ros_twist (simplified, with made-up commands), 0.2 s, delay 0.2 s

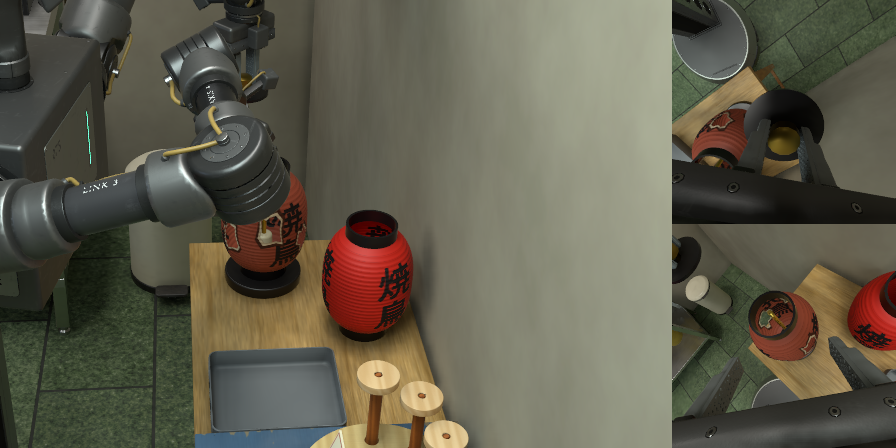R 377 122 300, 15 58 -80, 90 -42 -13, 96. L 325 377 305, 0 -1 -100, 56 83 -1, 31. Camera 605 -1321 1137, -5 84 -55, 99 10 6

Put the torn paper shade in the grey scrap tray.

right_twist: {linear: {x: 0.027, y: 0.146, z: -0.039}, angular: {x: -0.21, y: -0.07, z: -0.22}}
right_gripper: {position: 0.096}
left_twist: {linear: {x: -0.025, y: 0.063, z: 0.002}, angular: {x: 0.00, y: 0.00, z: 0.00}}
left_gripper: {position: 0.001}
